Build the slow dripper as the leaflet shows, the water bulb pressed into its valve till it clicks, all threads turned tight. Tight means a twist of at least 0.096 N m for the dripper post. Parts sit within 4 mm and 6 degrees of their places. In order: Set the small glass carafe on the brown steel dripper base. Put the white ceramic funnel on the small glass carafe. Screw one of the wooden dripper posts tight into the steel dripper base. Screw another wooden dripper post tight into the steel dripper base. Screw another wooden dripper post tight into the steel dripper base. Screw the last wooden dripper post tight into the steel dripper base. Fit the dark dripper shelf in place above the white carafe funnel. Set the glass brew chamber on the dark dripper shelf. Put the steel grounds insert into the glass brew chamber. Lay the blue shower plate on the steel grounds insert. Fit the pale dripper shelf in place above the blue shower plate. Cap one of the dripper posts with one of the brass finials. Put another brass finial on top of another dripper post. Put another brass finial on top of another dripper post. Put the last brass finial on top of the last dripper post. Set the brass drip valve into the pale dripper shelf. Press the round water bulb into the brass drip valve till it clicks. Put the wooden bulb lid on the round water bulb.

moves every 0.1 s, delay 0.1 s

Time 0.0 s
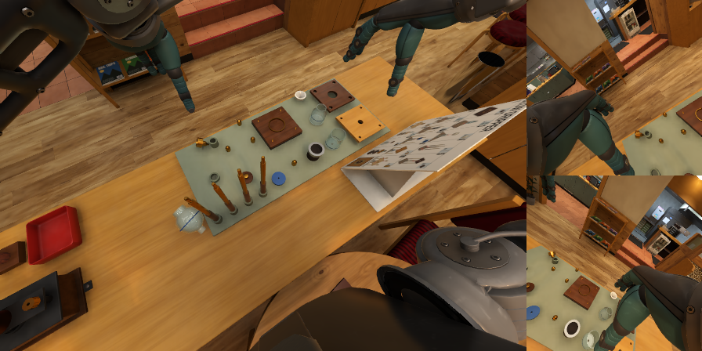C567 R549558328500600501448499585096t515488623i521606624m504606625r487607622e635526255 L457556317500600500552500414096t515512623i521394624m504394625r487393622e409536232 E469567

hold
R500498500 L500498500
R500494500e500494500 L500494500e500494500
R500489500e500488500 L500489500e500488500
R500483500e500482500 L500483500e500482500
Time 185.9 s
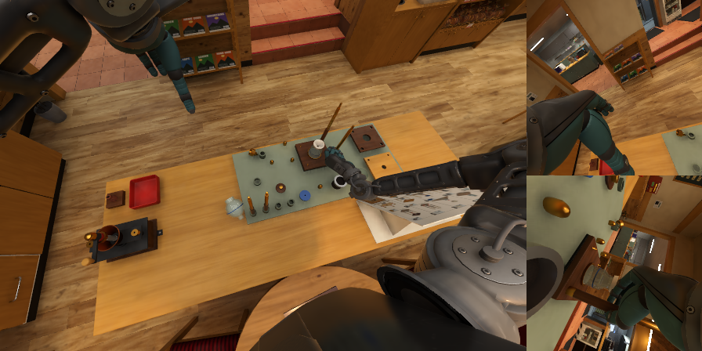C567 R580668349533532589406500535012t515533624i523560625m506560625r490541559e636575286 L462559320500600500551500414096t515512623i521394624m504394625r487393622e412539236 E469567

R499500501500514500500
R499500501500514500500t504528488r500501499
R499500501500513499500
R499500501500513499500
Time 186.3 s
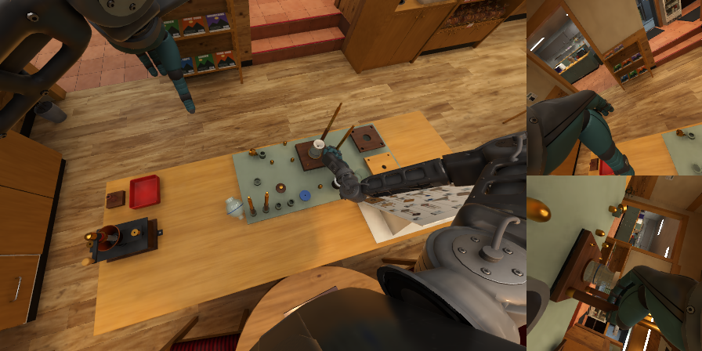C567 R580668349549532581415500552011t515533624i524559625m506559625r490542557e632579290 L461559320500600500551500414096t515512623i521394624m504394625r487393622e413539236 E469567

R499500501500514500500
R500500501500514500500e485508514
R500500501500514500500
R500500502500514500500
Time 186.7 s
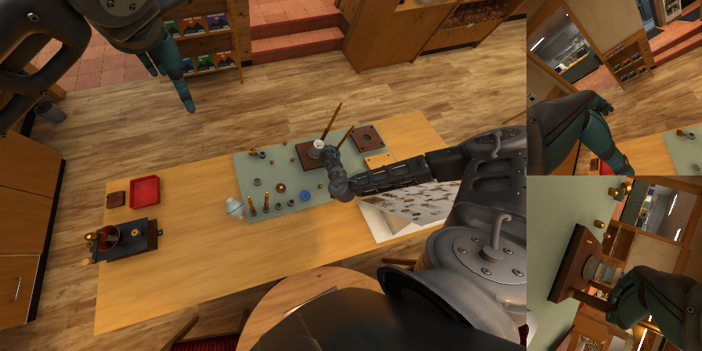C567 R580668349564532570426500567011t515533624i524559625m506559625r490542556e627583296 L462559320500600500551500414096t515512623i521394624m504394625r487393622e413539236 E469567

R501500502500511500500
hold
hold
hold
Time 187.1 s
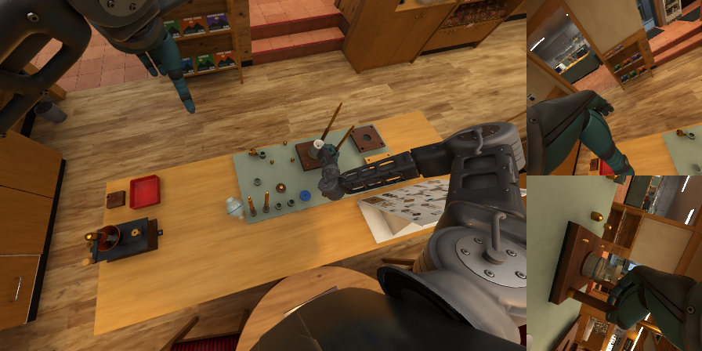C567 R579668349573533560437500577011t515533624i524558625m506559625r490542556e623585299 L462559320500600500551500414096t515512623i521394624m504394625r487393622e413539236 E469567

hold
hold
R501500500
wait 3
Rt502517494i499493498m500491497
Rt500503499i500499499m500498499
Rt500498500i500502500m500502500
Rt500496500i500504500m500503500
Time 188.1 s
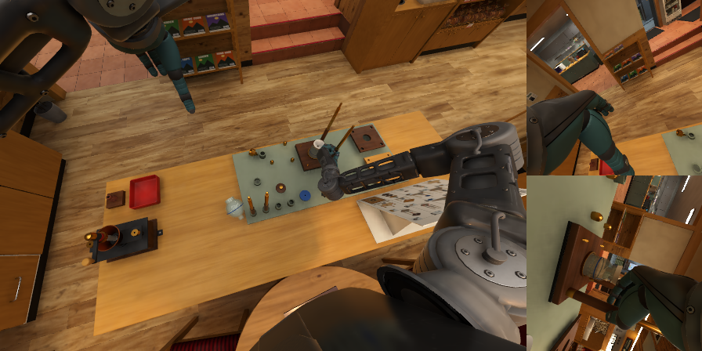C567 R579668349573533560437500577012t515532624i524559625m506560625r490542556e622586299 L462559320500600500551500414096t515512623i521394624m504394625r487393622e413539236 E469567

Rt500493500i500508500m500507500r500499501
Rt500493500i500509500m500508499r500499505
Rr500498506
Rt500498500i500503500m500502500r500499506
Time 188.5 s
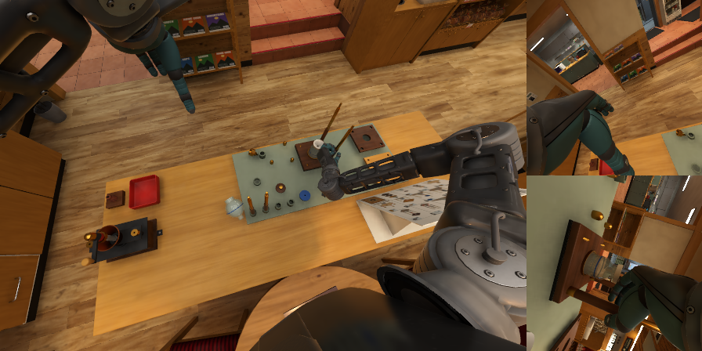C567 R580668349573533560437500578026t515526624i524567625m506567625r490541558e622586299 L462559320500600500551500414096t515512623i521394624m504394625r487393622e412539236 E469567

Rr500499505
hold
Rr500500502
hold
